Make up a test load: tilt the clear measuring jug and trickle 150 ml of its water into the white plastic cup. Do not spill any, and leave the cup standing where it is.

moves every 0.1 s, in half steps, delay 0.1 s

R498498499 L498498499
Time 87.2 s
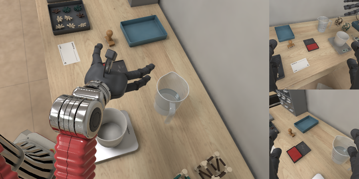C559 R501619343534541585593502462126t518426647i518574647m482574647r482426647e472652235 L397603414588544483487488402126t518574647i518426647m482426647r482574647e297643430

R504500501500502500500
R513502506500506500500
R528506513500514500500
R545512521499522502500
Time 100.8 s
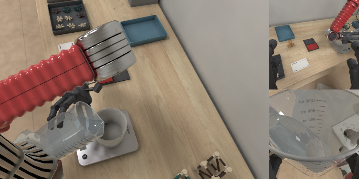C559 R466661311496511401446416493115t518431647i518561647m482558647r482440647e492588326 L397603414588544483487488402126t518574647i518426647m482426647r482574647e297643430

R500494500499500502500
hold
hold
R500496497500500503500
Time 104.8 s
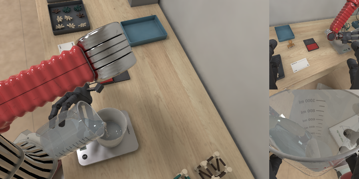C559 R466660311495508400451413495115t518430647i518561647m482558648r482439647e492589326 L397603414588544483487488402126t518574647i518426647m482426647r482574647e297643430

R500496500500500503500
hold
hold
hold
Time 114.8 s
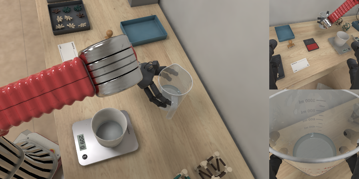C559 R546677358586547479476500403115t518431647i518561647m482558648r482439647e495586315 L397603414588544483487488402126t518574647i518426647m482426647r482574647e297643430

R504542501
R500532500
R498528499
R498520499
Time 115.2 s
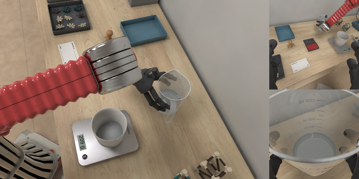C559 R546686359586547479476500403115t518431647i518561647m482558648r482439647e495593320 L397603414588544483487488402126t518574647i518426647m482426647r482574647e297643430

R500516497
hold
R498498499
hold
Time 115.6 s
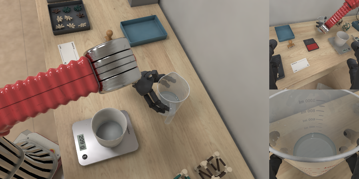C559 R547689359586547479476500403115t518431647i518561647m482558648r482439647e495595322 L397603414588544483487488402126t518574647i518426647m482426647r482574647e297643430

hold
R498498499t500510503i500478502m500479501r500523502
Rt500499500i500500501m500500501r500500501
Ri500501500m500501500r500499500
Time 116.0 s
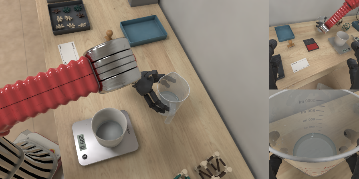C559 R547689359586547479476500403116t518430647i518562647m482558648r482439647e495595322 L397603414588544483487488402126t518574647i518426647m482426647r482574647e297643430

hold
Rt500500501i500499500m500499500r500499500
Ri500500501m500500501
Rt500497500i500505500m500504500r500495500
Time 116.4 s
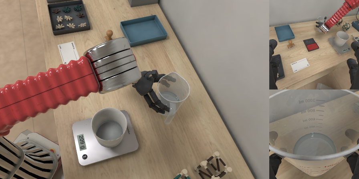C559 R547690359586547479476500403121t518427646i518564647m482561647r482437647e495595322 L397603414588544483487488402126t518574647i518426647m482426647r482574647e297643430

Ri500509500m500512500r500491500
Rm500511499
hold
R496496499t501502501
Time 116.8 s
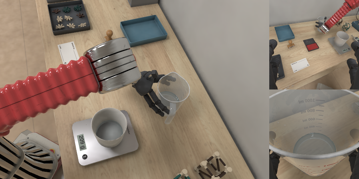C559 R547690359586547479476500403126t518424646i518573647m482572647r482428647e495595322 L397603414588544483487488402126t518574647i518426647m482426647r482574647e297643430

R486496501
R469492506
R454486511t500501500
R442474514
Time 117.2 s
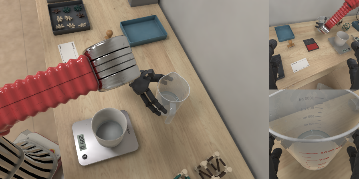C559 R542689360586547479476500403126t519426647i518573647m482573647r482427647e495595323 L397603414588544483487488402126t518574647i518426647m482426647r482574647e297643430

R436462514t500501500
R439446514
R440430513e496470486
R447418511e503474468
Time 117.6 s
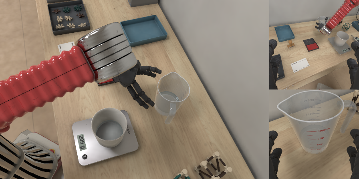C559 R529680363586547480477500403126t519427647i518573647m482573647r482427647e492589325 L397603414588544483487488402126t518574647i518426647m482426647r482574647e297643430

R457410508e497468472
R468412507
R476420506
R485440503
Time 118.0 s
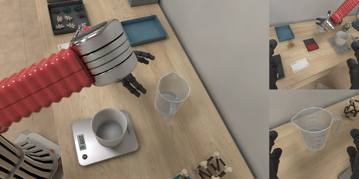C559 R520662365586547480477500403126t519427647i518573647m482573647r482427647e491581319 L397603414588544483486488402126t518574647i518426647m482426647r482574647e297643430

R492460501
R496476499
hold
hold
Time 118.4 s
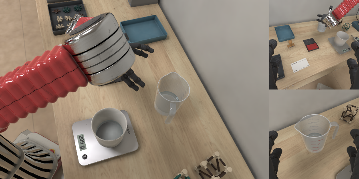C559 R519655366586547479477500403126t519427647i518573647m482573647r482427647e490576316 L397603414588544483487488402126t518574647i518426647m482426647r482574647e297643430

hold
hold
R498498499
hold
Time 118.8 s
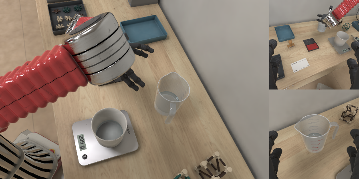C559 R519655366586547479476500403126t519427647i518573647m482573647r482427647e490576316 L397603414588544483487488402126t518574647i518426647m482426647r482574647e297643430

hold
hold
hold
hold
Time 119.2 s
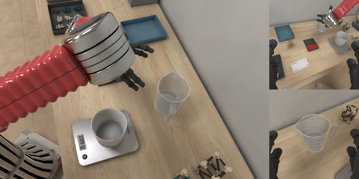C559 R519655366586547479476500403126t519427647i518573647m482573647r482427647e490576317 L397603414588544483487488402126t518574647i518426647m482426647r482574647e297643430

hold
hold
hold
hold
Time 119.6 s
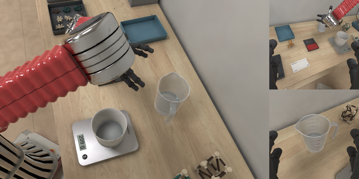C559 R519655366586547479476500403126t519427647i518573647m482573647r482427647e490576317 L397603414588544483487488402126t518574647i518426647m482426647r482574647e297643430

hold
hold
hold
hold
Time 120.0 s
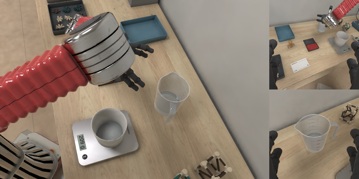C559 R519655366586547479476500403126t519427647i518573647m482573647r482427647e490576317 L397603414588544483487488402126t518574647i518426647m482426647r482574647e297643430

done
